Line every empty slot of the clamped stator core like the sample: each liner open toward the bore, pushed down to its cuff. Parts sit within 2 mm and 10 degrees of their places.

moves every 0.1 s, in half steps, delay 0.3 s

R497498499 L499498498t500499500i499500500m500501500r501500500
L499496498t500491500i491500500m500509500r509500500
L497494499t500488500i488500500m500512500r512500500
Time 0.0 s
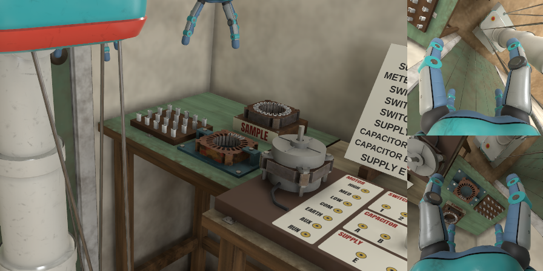C523 R508554507500600500434500575126t500427623i572500623m500572623r428500623e540489443 L440565510500600500565500424126t500573623i573500623m500427623r427500623e435456557

R499496498 L497494499t500489500i489500500m500511500r511500500
Lt500491500i489500500m500511500r511500500
Lt500494500i489500500m500511500r511500500
Lt500495500i489500500m500511500r511500500
Lt500495500i489500500m500511500r511500500
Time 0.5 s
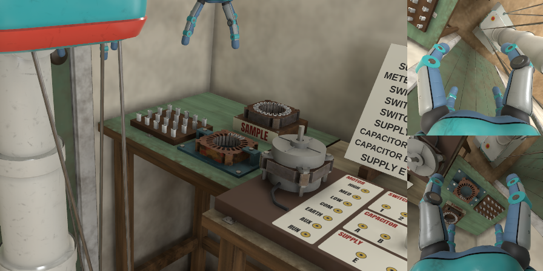C523 R508554506500600500434500575126t500427623i572500623m500572623r428500623e540489443 L439564510499600500565500424110t500562623i562500623m500438623r438500623e435456557

Lt500494500i489500500m500511500r511500500
Lt500493500i489500500m500511500r511500500
L497496499t500492500i488500500m500512500r512500500e505494494
Lt500491500i488500500m500512500r512500500
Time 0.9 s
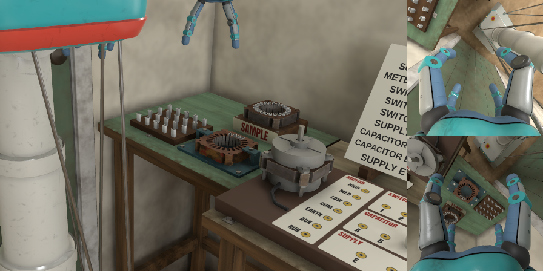C523 R508554506500600500434500575126t500427623i572500623m500572623r428500623e540489443 L440564510499600500565500424091t500555624i550500623m500450623r450500623e435456557

Lt500491500i488500500m500512500r512500500
Lt500489500i487500500m500513500r513500500
Lt500488500i487500500m500513500r513500500
Lt500487500i487500500m500513500r513500500
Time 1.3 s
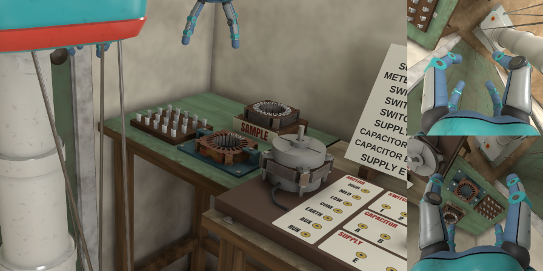C523 R508554506500600500434500575126t500427623i572500623m500572623r428500623e540489443 L439564510500600500565500424070t500546624i537500624m500463624r463500624e436455556

Lt500487499i494500499m500506499r506500499 B494500499
Lt500487499i493500499m500507499r507500499 B482500496
Li497500499m500503499r503500499 B468500493
L491494490t500489495i480500491m500520491r520500491 B455500490
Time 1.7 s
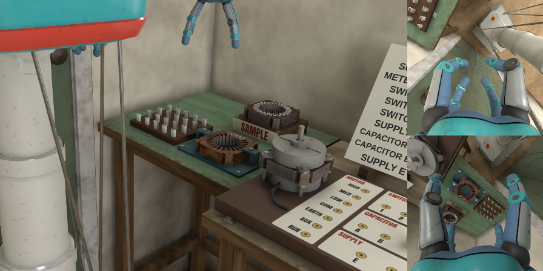C523 R508554506500600500434500575126t500427623i572500623m500572623r428500623e540489443 L439564510499600500565500424042t500532624i523500624m500477624r477500624e436455556

Lt500497500i498500500m500502500r502500500 B448500488
Lt500494498i491500496m500509496r509500496 B446500486
Lt500483491i480500485m500520485r520500485 B449500485
Lt500500502i505500503m500495503r495500503 B459500487
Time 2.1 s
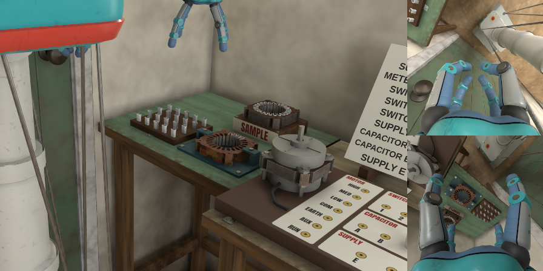C523 R499554497500600499435500576126t500427623i572500623m500572623r428500623e531489433 L431564501499600500565500424021t500519622i515500622m500485622r485500622e427455547

Lt500496499i493500497m500507497r507500497 B472499489
Lt500507505i510500506m500491505r490500506 B486499492
B497499490
Li509500504 B501499486
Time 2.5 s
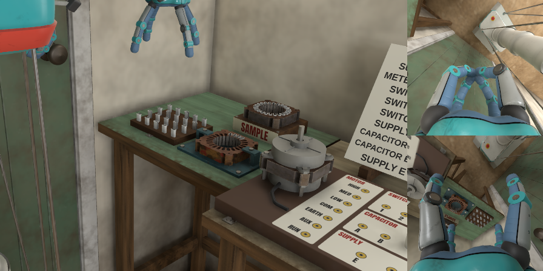C523 R484554481500600500437500578126t500427623i572500623m500572623r428500623e514489417 L416564487500600500562500422003t500509618i506500618m500493618r494500618e414455534

B502499480
B504498473
Li501500500 B505497466
Lr499500500 B506496460
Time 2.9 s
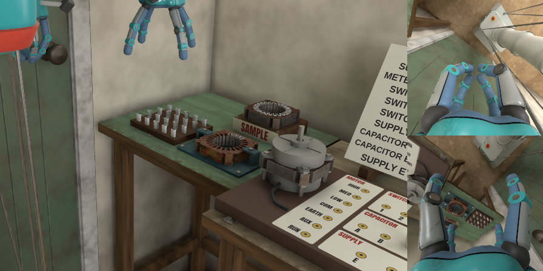C523 R484554478500600500439500579126t500427623i572500623m500572623r428500623e512489412 L416564486499600500560500420016t500515623i514500623m500486623r486500623e415455532

R504500500 B507495453
L504498500 B508494446
R501498497 B508492443
L499498498 B509490441
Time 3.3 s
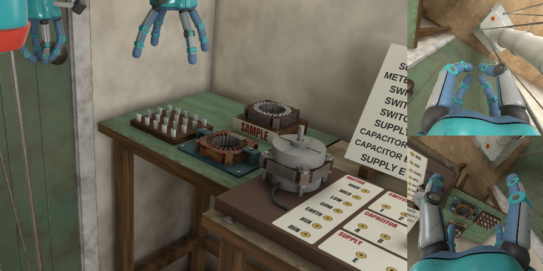C523 R490554470500600500448500585126t500427623i572500623m500572623r428500623e512489402 L423564485500600500552500414018t500516623i516500623m500484623r484500623e428455531

B510487438
B511485433
B512483430
B513481433
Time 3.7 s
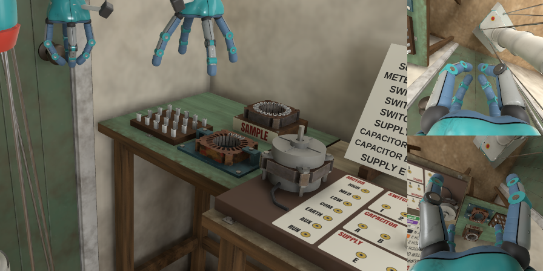C523 R501554455500600500465500594126t500427623i572500623m500572623r428500623e509489384 L438564483500600500534500406018t500516623i516500623m500484623r484500623e452455527

B514478438
L500498500 B514476440
B513473440
B513471441
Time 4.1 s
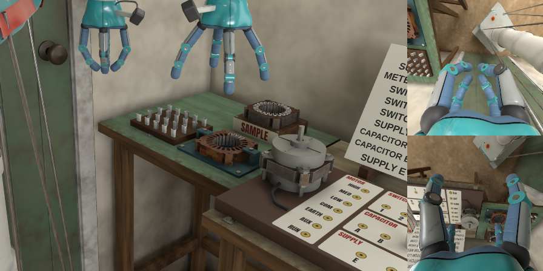C523 R511554433500600500490500599126t500427623i572500623m500572623r428500623e501489362 L457564475500600500509500400018t500516623i516500623m500484623r484500623e481455515

B512468444
B511466446
R500498500 B510463450
B510461455
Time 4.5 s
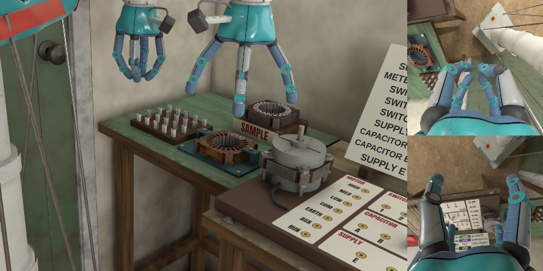C523 R517554410500600500514500599126t500427623i572500623m500572623r428500623e490489344 L475564464500600500485500401018t500516623i516500623m500484623r484500623e508455497

B509459460
B507457465
B506455472
B505453480
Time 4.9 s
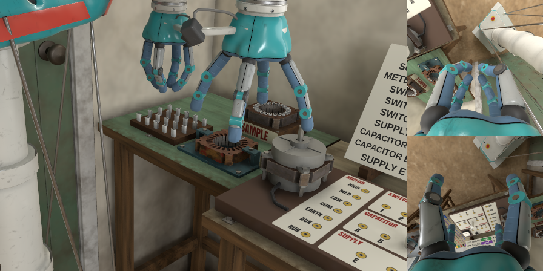C523 R517554389500600500535500594126t500427623i572500623m500572623r428500623e477489330 L488564451500600500465500407018t500516623i516500623m500484623r484500623e527455476

B503451486
L498498500 B501450494
B500448502
B499447509
